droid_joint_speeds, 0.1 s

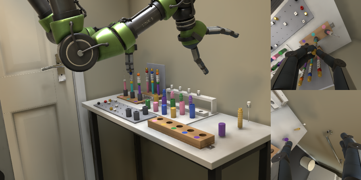R joints 16 2 118 9 -104 13, 578 -348 300, 78 -24 -58, 47 -39 79, 126, tips 0 -75 146, 12 74 147, -12 74 147. L joints 2 24 73 -29 -70 -129, 655 294 168, -1 -1 -100, 65 76 -2, 1, tips 0 8 145, 12 -11 146, -12 -9 146. Torso joints 779. Base. Camera -174 -952 416, 55 80 -24, 81 -58 -7

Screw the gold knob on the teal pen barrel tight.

[0.00, 0.00, 0.00, 0.00, 0.00, 0.00, 0.00, 0.000, 0.000, 0.000, 0.000, 0.000, 0.000, 0.000, 0.000, 0.000, 0.12, -0.08, 0.12, 0.77, 0.24, -1.25, 1.00, 0.000, 0.000, 0.000, 0.000, 0.000, 0.000, 0.000, 0.000, 0.000, 0.000, 0.000, 0.000, 0.00]
